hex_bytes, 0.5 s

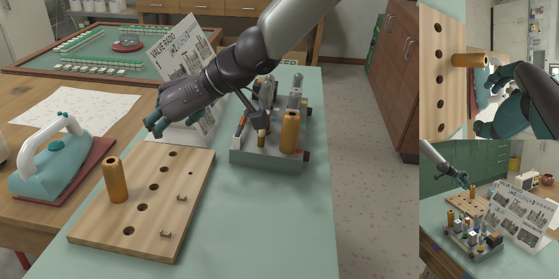R -77 345 562, -28 78 55, -89 0 -46, 53, tips 14 13 124, 24 81 125, 6 81 125, -10 40 66, -22 39 60. Base. Camera 525, -1 56 83, 100 1 0

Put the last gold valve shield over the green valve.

7F6D0C9098017E281E720800800800800800800800800800800800800800800800800800800
